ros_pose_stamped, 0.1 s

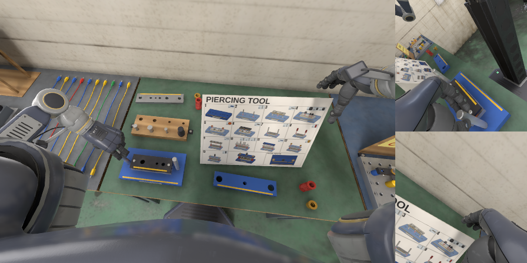R 432 -300 326, 0 0 -100, 100 0 0, 96, tips 15 -12 123, 21 106 124, 4 106 125, -13 107 122, -28 104 102. L 264 314 134, -2 -3 -100, 26 97 -3, 12, tips 14 -32 124, 25 -56 125, 5 -61 125, -10 -43 56, -22 -42 51. Base. Head 8 62. Camera 96 9 693, 46 7 -88, 14 -99 0
right_pose: {position: {x: 0.4320, y: -0.2996, z: 0.3259}, orientation: {x: -0.707, y: -0.707, z: 0.001, w: 0.001}}
right_gripper: {position: 0.0960}
right_thumb: {thumb_x: 0.0149, thumb_y: -0.0121, thumb_z: 0.1231}
right_index: {index_x: 0.0211, index_y: 0.1057, index_z: 0.1242}
right_middle: {middle_x: 0.0039, middle_y: 0.1063, middle_z: 0.1253}
right_ring: {ring_x: -0.0125, ring_y: 0.1067, ring_z: 0.1216}
right_little: {little_x: -0.0282, little_y: 0.1044, little_z: 0.1022}
left_pose: {position: {x: 0.2635, y: 0.3143, z: 0.1342}, orientation: {x: -0.130, y: -0.991, z: 0.014, w: 0.006}}
left_gripper: {position: 0.0118}
left_thumb: {thumb_x: 0.0142, thumb_y: -0.0317, thumb_z: 0.1244}
left_index: {index_x: 0.0246, index_y: -0.0559, index_z: 0.1252}
left_middle: {middle_x: 0.0051, middle_y: -0.0611, middle_z: 0.1255}
left_ring: {ring_x: -0.0102, ring_y: -0.0427, ring_z: 0.0558}
left_little: {little_x: -0.0221, little_y: -0.0416, little_z: 0.0510}
base: {forward: 0.0000, left: 0.0000, turn_left: 0.000}
head: {pan: 0.139, tilt: 1.081}

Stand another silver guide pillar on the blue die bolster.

right_pose: {position: {x: 0.4318, y: -0.2997, z: 0.3259}, orientation: {x: -0.707, y: -0.707, z: 0.001, w: 0.001}}
right_thumb: {thumb_x: 0.0149, thumb_y: -0.0120, thumb_z: 0.1231}
left_pose: {position: {x: 0.2657, y: 0.3126, z: 0.1588}, orientation: {x: -0.130, y: -0.991, z: 0.014, w: 0.006}}
left_gripper: {position: 0.0362}
left_thumb: {thumb_x: 0.0153, thumb_y: -0.0167, thumb_z: 0.1244}
left_index: {index_x: 0.0246, index_y: -0.0729, index_z: 0.1252}
left_middle: {middle_x: 0.0051, middle_y: -0.0761, middle_z: 0.1255}
left_ring: {ring_x: -0.0102, ring_y: -0.0397, ring_z: 0.0588}
left_little: {little_x: -0.0221, little_y: -0.0416, little_z: 0.0540}
base: {forward: 0.0001, left: 0.0000, turn_left: 0.000}
